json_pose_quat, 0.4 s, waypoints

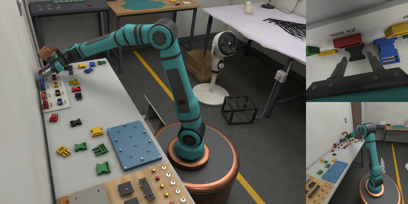R 506 -761 898, 82 -38 -44, 42 91 0, 61. Base. Camera 1007 482 1632, -61 -51 -60, -66 75 4
{"arm": {"position": [0.506, -0.761, 0.898], "rotation": [0.518, 0.182, 0.828, -0.115], "gripper": 0.061}, "base": [0.000, 0.000, 0.000]}

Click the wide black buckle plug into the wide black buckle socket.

{"arm": {"position": [0.344, -0.750, 0.903], "rotation": [0.429, 0.258, 0.856, -0.127]}}
